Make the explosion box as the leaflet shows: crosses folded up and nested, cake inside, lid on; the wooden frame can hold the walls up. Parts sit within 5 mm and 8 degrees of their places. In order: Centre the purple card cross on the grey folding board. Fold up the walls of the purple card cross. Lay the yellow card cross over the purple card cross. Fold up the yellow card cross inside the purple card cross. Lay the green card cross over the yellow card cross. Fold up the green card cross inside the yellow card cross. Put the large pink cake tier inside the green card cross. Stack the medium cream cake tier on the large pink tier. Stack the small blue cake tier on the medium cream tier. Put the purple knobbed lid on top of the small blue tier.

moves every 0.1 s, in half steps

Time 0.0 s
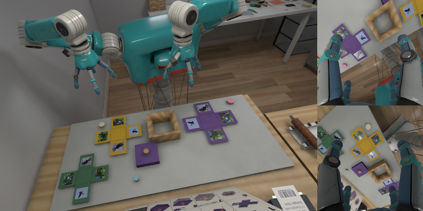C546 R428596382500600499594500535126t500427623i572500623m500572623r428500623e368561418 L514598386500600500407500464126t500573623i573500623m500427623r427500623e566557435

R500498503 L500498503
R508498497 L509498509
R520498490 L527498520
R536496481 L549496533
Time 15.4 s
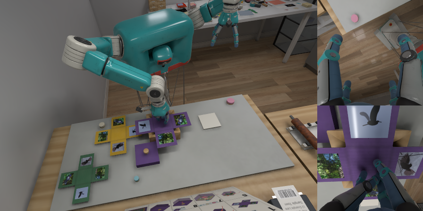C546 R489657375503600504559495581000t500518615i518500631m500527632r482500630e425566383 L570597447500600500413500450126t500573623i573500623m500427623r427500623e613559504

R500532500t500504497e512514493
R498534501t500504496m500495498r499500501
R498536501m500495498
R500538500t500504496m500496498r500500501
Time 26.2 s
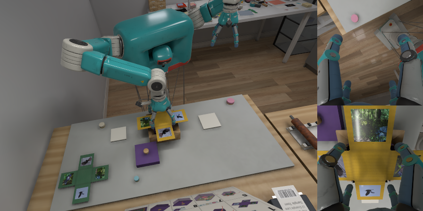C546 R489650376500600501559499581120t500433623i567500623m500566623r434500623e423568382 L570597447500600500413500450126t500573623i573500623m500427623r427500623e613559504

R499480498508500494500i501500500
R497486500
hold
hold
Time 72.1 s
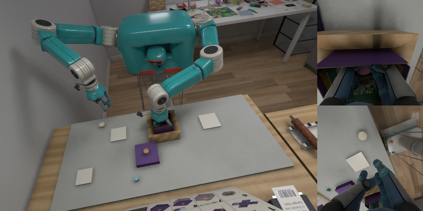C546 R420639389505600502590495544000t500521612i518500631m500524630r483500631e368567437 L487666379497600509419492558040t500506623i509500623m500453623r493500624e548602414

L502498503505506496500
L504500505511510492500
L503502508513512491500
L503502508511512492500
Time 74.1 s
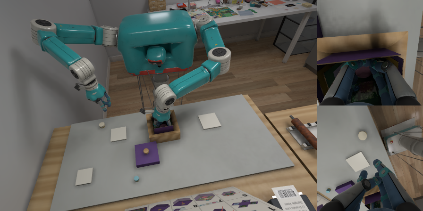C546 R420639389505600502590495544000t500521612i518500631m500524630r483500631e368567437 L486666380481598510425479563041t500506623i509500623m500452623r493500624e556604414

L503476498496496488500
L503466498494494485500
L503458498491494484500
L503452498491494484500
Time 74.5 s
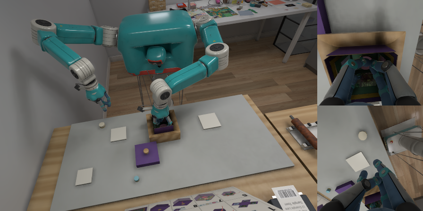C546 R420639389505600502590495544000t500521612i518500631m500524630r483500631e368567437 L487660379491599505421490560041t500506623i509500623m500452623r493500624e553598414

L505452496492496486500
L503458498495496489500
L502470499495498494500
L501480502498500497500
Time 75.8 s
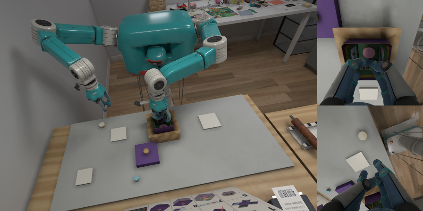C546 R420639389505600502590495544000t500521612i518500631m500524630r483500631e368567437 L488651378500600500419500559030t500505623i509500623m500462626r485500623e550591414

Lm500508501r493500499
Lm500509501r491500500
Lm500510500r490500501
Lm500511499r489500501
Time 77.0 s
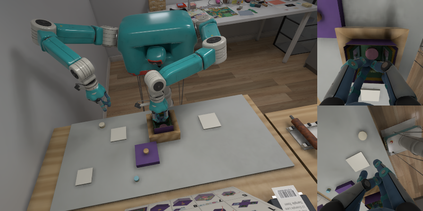C546 R420639389505600502590495544000t500521612i518500631m500524630r483500631e368567437 L488654376502600495418505557000t500505623i509500623m500491623r454500623e550592414

L503534490486498495500
L501538492488498497500
L501540492490498497500
L501538494492498496500
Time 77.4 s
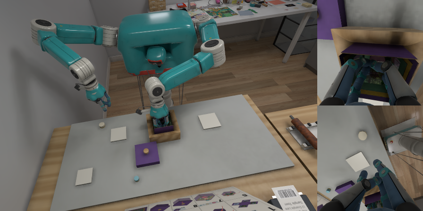C546 R420639389505600502590495544000t500521612i518500631m500524630r483500631e368567437 L489661374505599487418511556000t500505623i509500623m500491623r454500623e549595414

L500528497
L500518500497500500500
L501508502497500500500
L501502502
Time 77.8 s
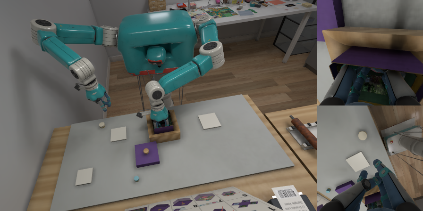C546 R420639389505600502590495544000t500521612i518500631m500524630r483500631e368567437 L489667373506599484418514555000t500505623i509500623m500491623r454500623e548597414

hold
hold
L498502501500502500500
L497506502501504502500
L497502502500504503500
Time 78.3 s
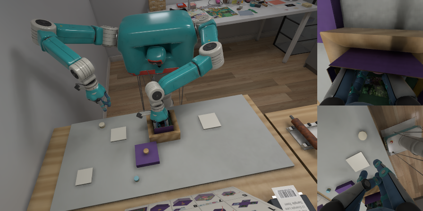C546 R420639389505600502590495544000t500521612i518500631m500524630r483500631e368567437 L488668373506599485418514556000t500505623i509500623m500491623r454500623e548598414

L497496500495502506500
L497494500494502509500
L497494500494502509500
L499494498
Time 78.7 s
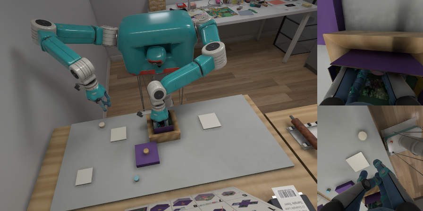C546 R420639389505600502590495544000t500521612i518500631m500524630r483500631e368567437 L488667373500598481419511557000t500505623i509500623m500491623r454500623e551598414

L500496500497500502500
hold
hold
hold
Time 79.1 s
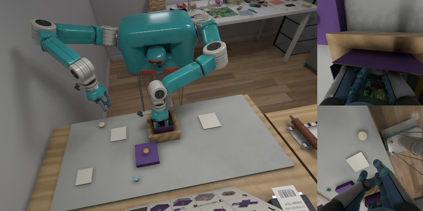C546 R420639389505600502590495544000t500521612i518500631m500524630r483500631e368567437 L488667372499598480418511557000t500505623i509500623m500491623r454500623e552598414

L500492503
L500484503503500500500
L501472504507500500500
L502462506512500499500
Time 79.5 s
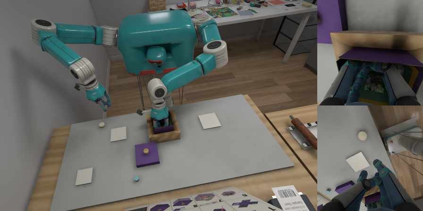C546 R420639389505600502590495544000t500521612i518500631m500524630r483500631e368567437 L488663373499599483418509557000t500505623i509500623m500491623r454500623e552597414

L501452509514500499500
L501444509519500499500
L501444509519502499500
L501454509514502499500
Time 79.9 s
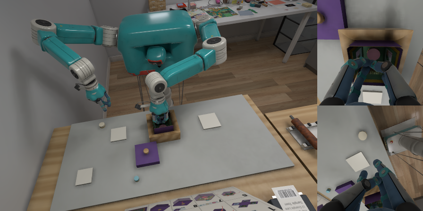C546 R420639389505600502590495544000t500521612i518500631m500524630r483500631e368567437 L488653375500600496419502559000t500505623i509500623m500491623r454500623e550592414

L502468506510500500500
L502478503
L500488503503500500500
hold
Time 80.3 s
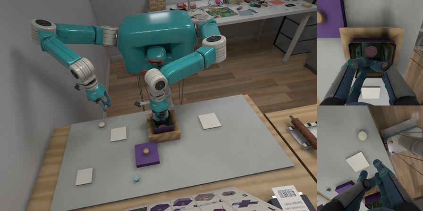C546 R420639389505600502590495544000t500521612i518500631m500524630r483500631e368567437 L488649375500600500419500559000t500505623i509500623m500491623r454500623e549591414

hold
Rt500501500m500496500r499500500
Rt500488508i508500501m500504501r491500501
Rt500462519i527500501m500522501r473500501
Rt500435518i544500497m500540496r456500497
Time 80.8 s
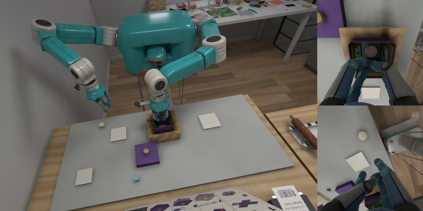C546 R420639389505600502590495544004t500511619i525500632m500528631r475500632e368567437 L488649375500600500419500559000t500505623i509500623m500491623r454500623e549591414

Rt500420507i547500492m500545492r453500492
Rt500436495i535500491m500533491r465500491
hold
hold
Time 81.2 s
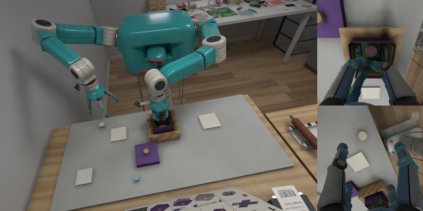C546 R420639389505600502590495544125t500432626i569500625m500570624r431500625e368567437 L488649375500600500419500559000t500505623i509500623m500491623r454500623e549591414

Rm500502499
R498500501t500503499i497500499m500496500r503500499 L503496500
R493510500498496501500t500512499i488500500m500487500r512500500 L519492499
R484524502498492501500 L540486493
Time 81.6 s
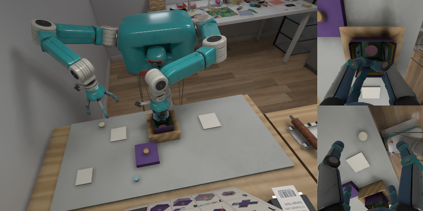C546 R420640389505600502589495545126t500430624i570500623m500570623r430500623e367567436 L489649375500600500419500559000t500505623i509500623m500491623r454500623e551591414

R474544502498486501500t500510499i489500499m500489499r511500499 L565482484
R464560499498484504500t500507500i490500500m500489500r510500500 L586482479
R460568497496482505500t500506500i489500500m500488500r511500500 L598482478
R463564497497480502500t500505500i488500500m500487500r512500500e490524497 L599482477
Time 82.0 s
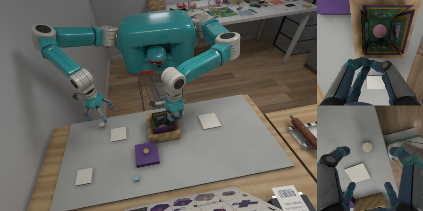C546 R412653388501600501583498555096t500444623i554500623m500553623r446500623e365573436 L507645371499600500419500559000t500505623i509500623m500491623r454500623e565589415

R472550498497484502500t500505500i489500500m500488500r511500500 L598482478
R480534500497490502500t500507500i489500500m500488500r511500500 L598480478
R491516501t500508500i488500500m500488500r512500500 L599482477
R496502501t500509500i488500500m500488500r512500500 L599482477
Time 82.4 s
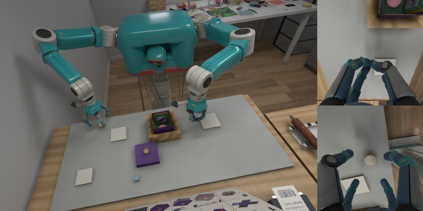C546 R407661388500600500578500562075t500451623i541500623m500540623r459500623e363576436 L529642365500600500419499559000t500505623i509500623m500491623r454500623e579587418

Rt500509500i488500500m500489500r512500500 L598482478
Rt500510500i495500500m500495500r505500500 L592482480
Rt500512500i494500500m500495500r506500500 L574484483
Rt500512500 L551488488499500498500
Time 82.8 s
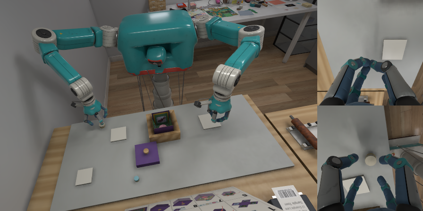C546 R407661388500600500578500562054t500463623i532500623m500530623r468500623e363576436 L548639360499600500419499559000t500505623i509500623m500491623r454500623e588587421

Rt500502499i493500499m500494499r507500499 L526494496
Rt500503500i498500500m500499500r502500500
Rt500503499i496500499m500496499r504500499
Rt500505499i497500499m500497499r503500499 L498496501
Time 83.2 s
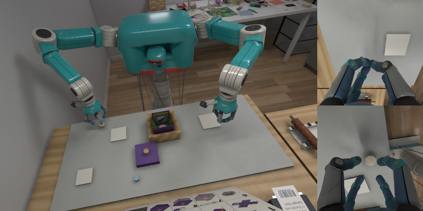C546 R407661388500600500578500562044t500469623i527500623m500527623r473500623e363576436 L552639360500600500419500559000t500505623i509500623m500491623r454500623e589587422

R501498502t500501500i499500500m500499500r501500500
R501508502t500501501i502500501m500503501r498500501
R500522503t500500501i503500501r497500501
R500532503
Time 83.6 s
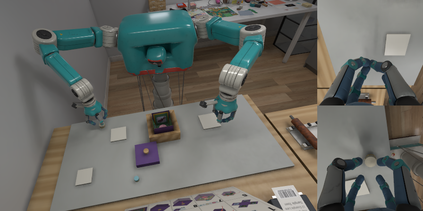C546 R407664388500600500578500562042t500471623i527500623m500527623r473500623e364577435 L552638360500600500419500559000t500505623i509500623m500491623r454500623e589587422

R500534503i501500500
R500532503
R500524503
R500514503
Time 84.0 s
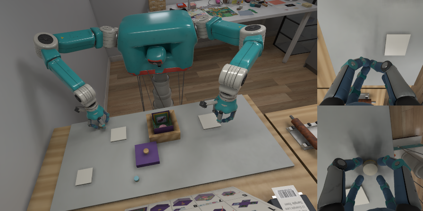C546 R407671388500600500578500562043t500471623i528500623m500528623r472500623e364581433 L552638360500600500419500559000t500505623i509500623m500491623r454500623e589587422

hold
hold
hold
Rt500506500i494500500m500495500r506500500
hold
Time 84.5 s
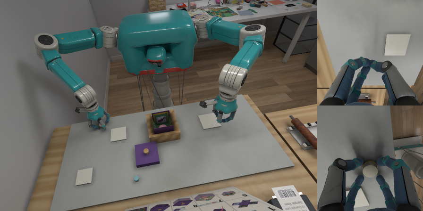C546 R407672388500600500578500562039t500474623i526500623m500527623r474500624e364581433 L552638360500600500419500559000t500505623i509500623m500491623r454500623e589586422

R501494502t500506500m500495500
Rt500506500i494500500m500494500r506500500
Rt500506500i494500500m500495500r506500500
R498498501t500506500i494500500m500494500r506500500
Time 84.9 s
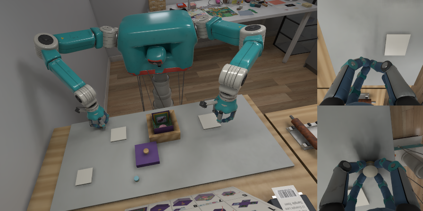C546 R407672388500600500578500562028t500480624i521500624m500521624r479500624e364581433 L552638360500600500419500559000t500505623i509500623m500491623r454500623e589587422

Rt500501499i498500499m500498499r502500499
Rt500503498i494500497m500494497r506500497
hold
Ri495500498m500495498r505500498
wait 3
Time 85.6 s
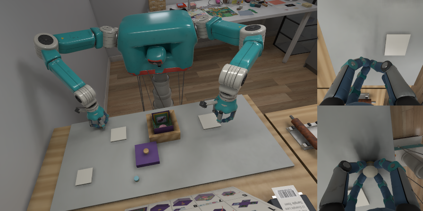C546 R407672388500600500578500562026t500481623i520500623m500520623r480500623e364581433 L552638360500600500419500559000t500505623i509500623m500491623r454500623e589587422

hold
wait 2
R501478502
R508458501500498500500
R535448497500494500500e517476493
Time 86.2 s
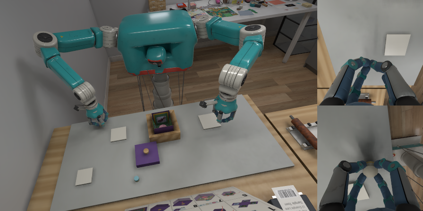C546 R409666388500600500578500563026t500481623i520500623m500520623r480500623e364579434 L552638360500600500419500559000t500505623i509500623m500491623r454500623e589587422

R564448493500492500500e537474476
R583452489500492500500e551478465
R593460489500492500500e559484459
R596466489500490500500e565490457
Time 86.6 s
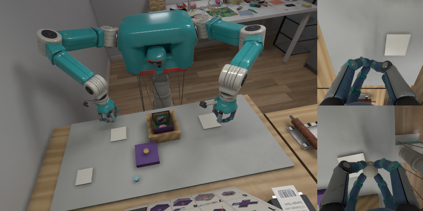C546 R427657385500600500573500568026t500481623i520500623m500520623r480500623e374575427 L552638360500600500419500559000t500505623i509500623m500491623r454500623e589587422

R597468486500490500500e569490459
R597470486500490500500
R597470486500490500500
R598472488500492500500
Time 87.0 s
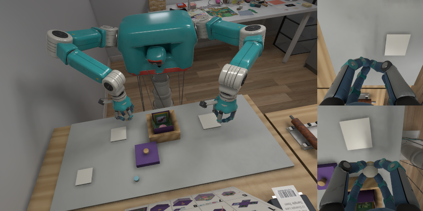C546 R449651381500600500568500573026t500481623i520500623m500520623r480500623e389573419 L552638360500600500419500559000t500505623i509500623m500491623r454500623e589587422

R598474488499492498500e583494474
R599478487499490498500
R599480487500490500500
R598488488500492500500
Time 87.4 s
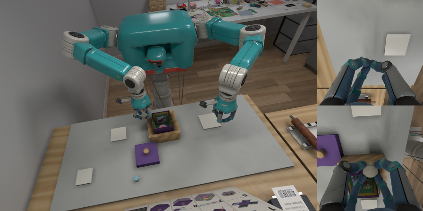C546 R470647378500600500563500578026t500481623i520500623m500520623r480500623e408574414 L552638360500600500419500559000t500505623i509500623m500491623r454500623e589587422

R592492487499492498500
R575496490499492498500e575512495
R552496494
R528496497
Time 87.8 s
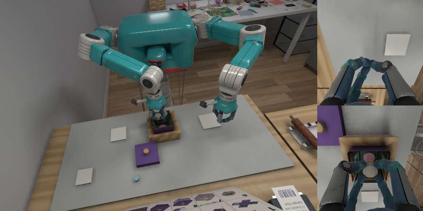C546 R485647376500600500560500580026t500481623i520500623m500520623r480500623e424576412 L552638360500600500419500559000t500505623i509500623m500491623r454500623e589587422

hold
hold
R500496503500498500500
R500496503
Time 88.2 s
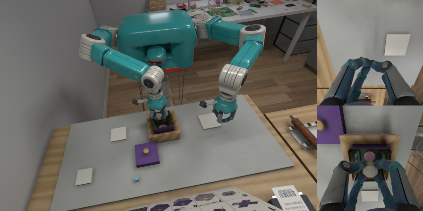C546 R485646376500600500559500581026t500481623i520500623m500520623r480500623e425577412 L552638360500600500419500559000t500505623i509500623m500491623r454500623e589587422

hold
R501500502
R508510501
R515524504
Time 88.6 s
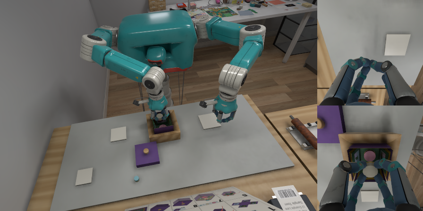C546 R487648376500600500559500581026t500481623i520500623m500520623r480500623e426578412 L552638360500600500419500559000t500505623i509500623m500491623r454500623e589587422

R512548503
R507566502
R503566500
R501554502e511532495
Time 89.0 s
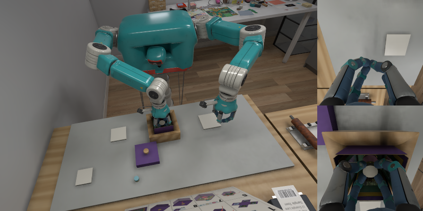C546 R488660376500600500559500581026t500481623i520500623m500520623r480500623e428586410 L552638359500600500419500559000t500505623i509500623m500491623r454500623e589587422

R500540503e509516499
R500524503e504512499
R501510502 Le497492500
hold
